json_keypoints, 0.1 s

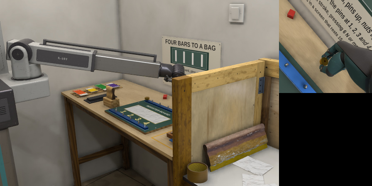R 803 -374 57, 0 0 -100, 96 27 0, 22, tips 15 26 122, 24 63 123, 6 63 123, -9 29 71, -16 30 62. Base. Camera -359 -1633 645, 53 79 -29, 82 -57 -4
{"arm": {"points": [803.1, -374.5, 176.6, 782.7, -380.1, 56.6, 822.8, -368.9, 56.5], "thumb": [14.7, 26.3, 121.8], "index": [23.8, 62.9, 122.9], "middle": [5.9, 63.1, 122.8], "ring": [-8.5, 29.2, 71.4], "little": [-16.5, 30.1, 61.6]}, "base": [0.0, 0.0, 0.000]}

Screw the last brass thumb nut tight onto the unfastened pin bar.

{"arm": {"points": [762.4, -382.2, 189.5, 750.3, -388.1, 69.5, 774.1, -376.4, 69.5], "thumb": [17.7, 48.3, 113.8], "index": [21.8, 51.9, 119.9], "middle": [5.9, 54.1, 118.7], "ring": [-8.5, 28.2, 67.4], "little": [-15.7, 30.5, 58.8]}, "base": [-0.1, 0.0, 0.000]}
